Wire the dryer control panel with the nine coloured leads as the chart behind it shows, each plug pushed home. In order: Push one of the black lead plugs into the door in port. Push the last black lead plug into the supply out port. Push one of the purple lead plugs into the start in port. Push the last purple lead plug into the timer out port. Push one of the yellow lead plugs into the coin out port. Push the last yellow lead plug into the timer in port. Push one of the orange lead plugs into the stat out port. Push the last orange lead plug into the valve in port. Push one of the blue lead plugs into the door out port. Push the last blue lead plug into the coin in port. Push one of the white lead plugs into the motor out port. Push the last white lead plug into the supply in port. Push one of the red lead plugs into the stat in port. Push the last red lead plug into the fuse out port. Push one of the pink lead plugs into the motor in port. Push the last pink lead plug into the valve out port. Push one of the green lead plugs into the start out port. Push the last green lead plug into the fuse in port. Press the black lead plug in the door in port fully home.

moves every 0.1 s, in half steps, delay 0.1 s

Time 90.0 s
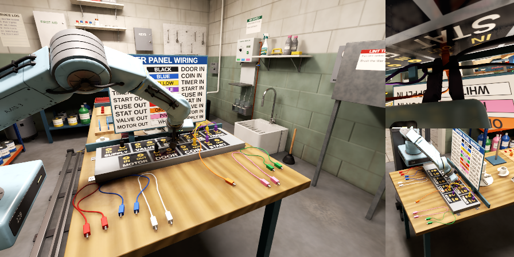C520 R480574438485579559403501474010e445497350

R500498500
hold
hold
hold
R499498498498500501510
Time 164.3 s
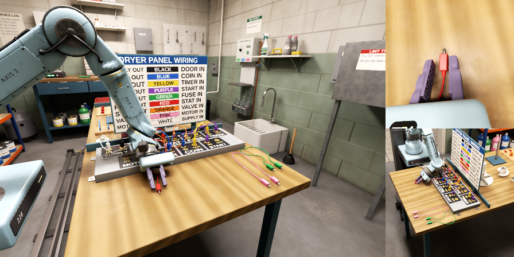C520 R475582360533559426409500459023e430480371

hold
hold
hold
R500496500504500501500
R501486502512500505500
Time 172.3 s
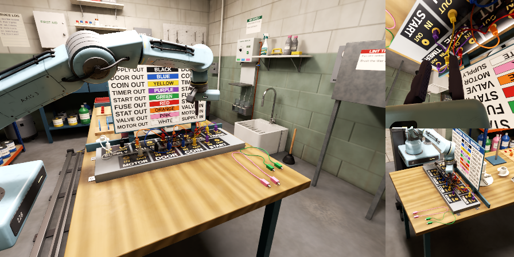C520 R508545423501599512400500509029e439494371

R519512437471474499500
R521512437471474499500
R526516442470476497500
R529516443472476495500
R531516444472474495500
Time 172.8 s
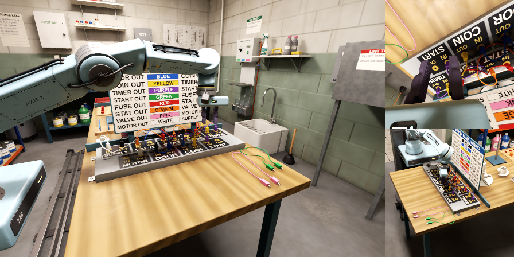C520 R514548405502599485401500485029e441500374

R535518445471474493500
R538518449471474491500
R540518448473474491500
R545520449474476488500
R549520448474476488500
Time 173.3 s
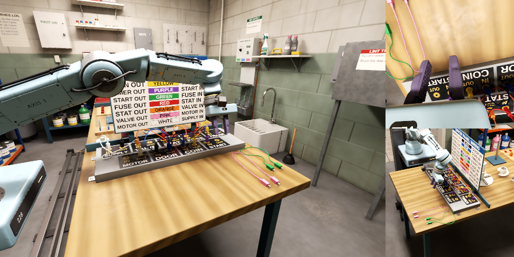C520 R524553391515591462408499461029e442504375

R550520452476476486500e511512485
R552522453476474486500
R556524454478474485500
R559530458479476483500
R557534458479476483500
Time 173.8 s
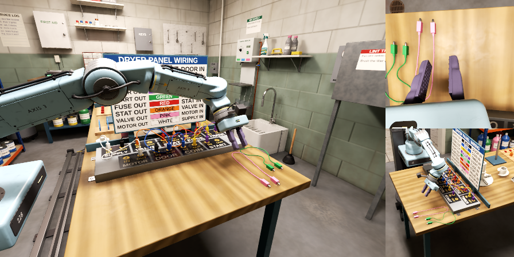C520 R538560378537577448419499441029e445509372

R552538462481476482500
R543546468483478482500
R533548475485482483500
R521548484491488490500
R510540491496492493500
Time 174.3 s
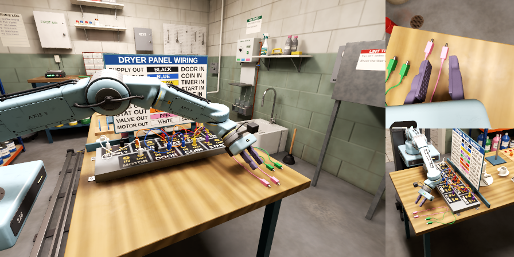C520 R550571369558561446432500427029e448515369

R505524495
hold
R500500500
hold
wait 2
R511514493
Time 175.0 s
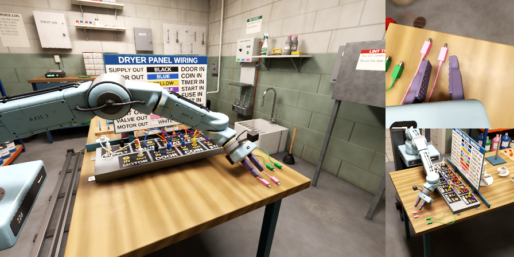C520 R551575368561559447434501425029e449517368

R521526486
R523530486
R516520490
R509512494
R503504497500502500500
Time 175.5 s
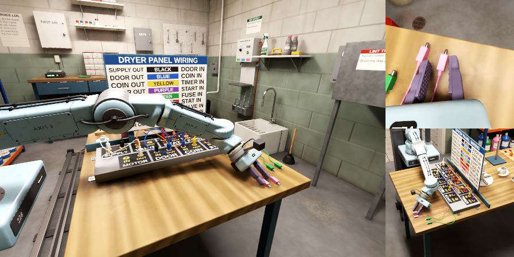C520 R556581365561559447434500425029e451526368

hold
hold
R500500500498498501470
hold
R500500500500500500500
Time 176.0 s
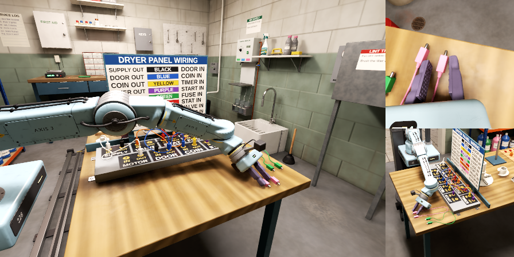C520 R556581365560559446433500425025e451528368

hold
hold
hold
R500498500
R501490502505500505500
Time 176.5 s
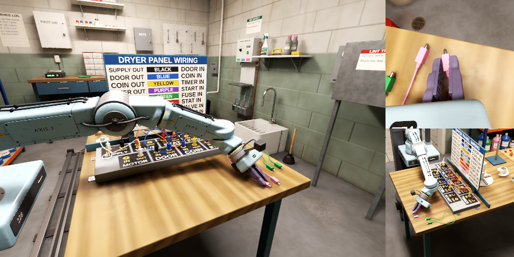C520 R556581365560559446433500426010e451528368

R496478501511500512500
R487466499518500520500
R481460499521500524500
R487474499514500515500
R496490499
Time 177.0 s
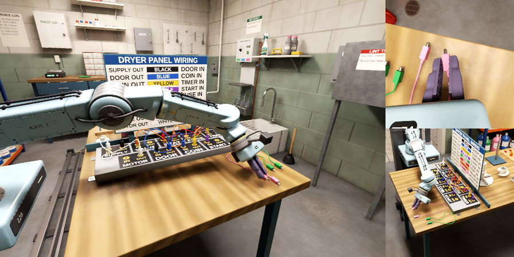C520 R553574365551573455434500425010e451522364

R500502500501500502500
R500500500
hold
R498496501
R483482496503502505500
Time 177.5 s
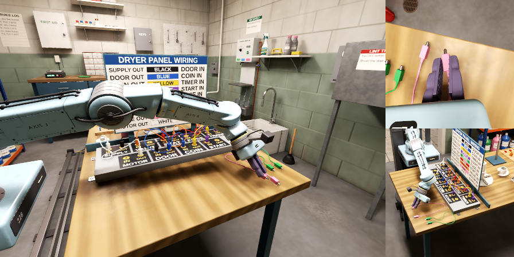C520 R553574365550574456433500425010e451522363

R465466491509502510500e489430464
R444466484514500513500
R427476480514500515500
R414484479515502517500
R403488476518502520500
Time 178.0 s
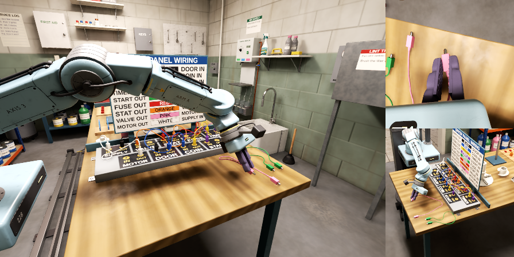C520 R539567361542583463433500426010e447502353

R398492473521502524500
R396492473521502526500e460434426
R396492473521504526500e460444424
R400492474523504525500
R399492477523502525500
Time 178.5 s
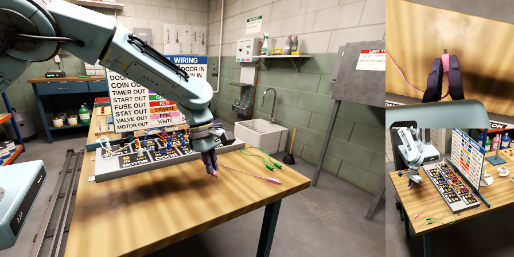C520 R511564354523595479432500427010e436481335

R398490481523502525500
R398490487523502525500
R395490494523502525500
R396488504523502525500
R399486518523502525500
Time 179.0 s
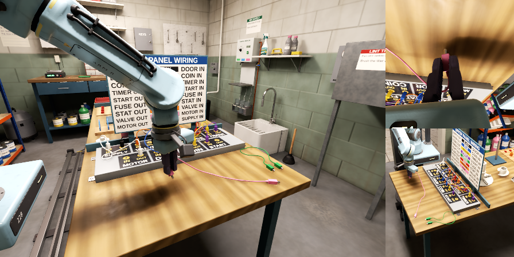C520 R483562351501600499431500428010e423470319

R403488533524502527500
R407488549523502525500e480496470
R420488566523502525500
R430486580523502525500
R441488590523502523500
